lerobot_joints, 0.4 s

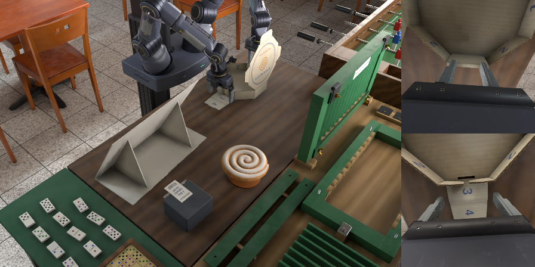R joints -1 33 8 101 -21 51 -69, 467 -151 31, 0 14 -99, 100 2 0, 104. L joints -12 32 6 99 -26 58 -57, 461 120 63, 0 -1 -100, -100 -2 0, 50. Torso joints 418. Base. Camera 1296 -1232 1046, -49 55 -68, 75 66 0
{"right_j1.pos": -1.0, "right_j2.pos": 32.8, "right_j3.pos": 7.8, "right_j4.pos": 100.7, "right_j5.pos": -21.3, "right_j6.pos": 50.5, "right_j7.pos": -69.2, "right_grip.pos": 95, "left_j1.pos": -11.5, "left_j2.pos": 32.2, "left_j3.pos": 6.0, "left_j4.pos": 98.6, "left_j5.pos": -26.1, "left_j6.pos": 58.0, "left_j7.pos": -56.6, "left_grip.pos": 46, "t1.pos": 418.0, "forward.pos": 0.0, "left.pos": 0.0, "turn_left.pos": 0.0}

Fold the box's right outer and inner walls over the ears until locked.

{"right_j1.pos": -0.8, "right_j2.pos": 34.2, "right_j3.pos": 7.3, "right_j4.pos": 101.2, "right_j5.pos": -22.0, "right_j6.pos": 48.6, "right_j7.pos": -68.9, "right_grip.pos": 95, "left_j1.pos": -11.3, "left_j2.pos": 33.0, "left_j3.pos": 5.7, "left_j4.pos": 99.0, "left_j5.pos": -26.6, "left_j6.pos": 56.9, "left_j7.pos": -56.4, "left_grip.pos": 46, "t1.pos": 417.3, "forward.pos": 0.0, "left.pos": 0.1, "turn_left.pos": 0.0}
